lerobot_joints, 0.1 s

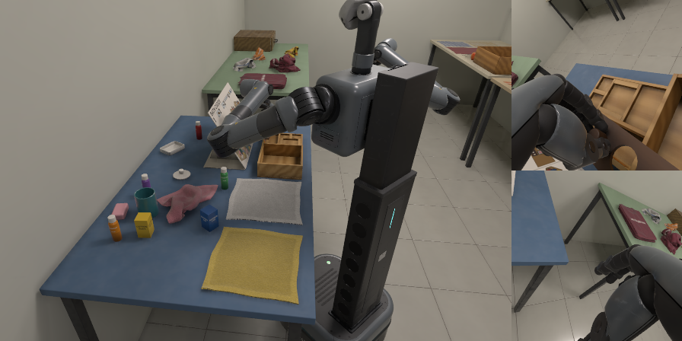R joints -36 58 53 136 76 -81 11, 372 -480 265, 0 0 -100, 100 0 0, 96, tips 17 -13 122, 29 106 123, 6 107 125, -18 107 121. L joints 41 49 -43 123 74 -69 -10, 480 19 156, -1 -1 -100, -21 98 -1, 8, tips 18 -35 123, 24 -58 124, 6 -61 124, -14 -43 56. Torso joints 660. Base. Camera -599 968 789, 66 -54 -52, -63 -78 -1
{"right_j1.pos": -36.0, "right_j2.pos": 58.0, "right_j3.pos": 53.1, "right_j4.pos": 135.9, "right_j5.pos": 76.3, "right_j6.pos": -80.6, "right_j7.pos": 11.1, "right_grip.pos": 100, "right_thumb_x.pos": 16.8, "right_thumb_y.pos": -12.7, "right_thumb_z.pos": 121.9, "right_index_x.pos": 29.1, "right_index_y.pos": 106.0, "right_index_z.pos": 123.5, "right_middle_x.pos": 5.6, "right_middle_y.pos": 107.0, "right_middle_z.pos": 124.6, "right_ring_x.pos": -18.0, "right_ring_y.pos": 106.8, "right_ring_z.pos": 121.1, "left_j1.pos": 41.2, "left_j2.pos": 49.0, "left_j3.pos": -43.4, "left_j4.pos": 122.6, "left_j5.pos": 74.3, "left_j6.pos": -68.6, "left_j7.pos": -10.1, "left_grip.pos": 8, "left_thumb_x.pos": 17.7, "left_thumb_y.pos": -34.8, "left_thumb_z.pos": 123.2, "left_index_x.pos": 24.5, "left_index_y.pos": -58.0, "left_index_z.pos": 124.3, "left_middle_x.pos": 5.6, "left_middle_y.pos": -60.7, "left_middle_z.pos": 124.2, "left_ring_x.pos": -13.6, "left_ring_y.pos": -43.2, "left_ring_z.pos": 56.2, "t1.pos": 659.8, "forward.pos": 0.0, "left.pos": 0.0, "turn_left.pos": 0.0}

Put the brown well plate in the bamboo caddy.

{"right_j1.pos": -36.0, "right_j2.pos": 58.0, "right_j3.pos": 53.1, "right_j4.pos": 135.8, "right_j5.pos": 76.4, "right_j6.pos": -80.6, "right_j7.pos": 11.0, "right_grip.pos": 100, "right_thumb_x.pos": 16.8, "right_thumb_y.pos": -12.7, "right_thumb_z.pos": 121.9, "right_index_x.pos": 29.1, "right_index_y.pos": 105.9, "right_index_z.pos": 123.5, "right_middle_x.pos": 5.6, "right_middle_y.pos": 107.0, "right_middle_z.pos": 124.6, "right_ring_x.pos": -18.0, "right_ring_y.pos": 106.8, "right_ring_z.pos": 121.1, "left_j1.pos": 44.7, "left_j2.pos": 42.0, "left_j3.pos": -48.4, "left_j4.pos": 116.9, "left_j5.pos": 65.3, "left_j6.pos": -67.1, "left_j7.pos": -2.0, "left_grip.pos": 0, "left_thumb_x.pos": 20.0, "left_thumb_y.pos": -51.8, "left_thumb_z.pos": 117.2, "left_index_x.pos": 23.5, "left_index_y.pos": -49.8, "left_index_z.pos": 121.2, "left_middle_x.pos": 5.6, "left_middle_y.pos": -52.3, "left_middle_z.pos": 120.7, "left_ring_x.pos": -13.4, "left_ring_y.pos": -42.8, "left_ring_z.pos": 56.6, "t1.pos": 659.8, "forward.pos": 0.3, "left.pos": 0.0, "turn_left.pos": 0.0}
